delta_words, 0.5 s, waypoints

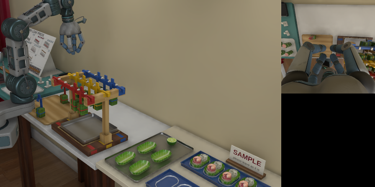R -337 515 1765, 11 99 12, 0 12 -99, 24, tips 0 -21 157, 21 0 158, 0 21 157, -21 0 157. Base. Camera 879, 1 39 92, 100 -3 0

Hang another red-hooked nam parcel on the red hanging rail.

R left 84 down 156 away 100 tipnear 6 ccw 1 tipleft 5t500500500i500500500m500500500r500500500 B500500500
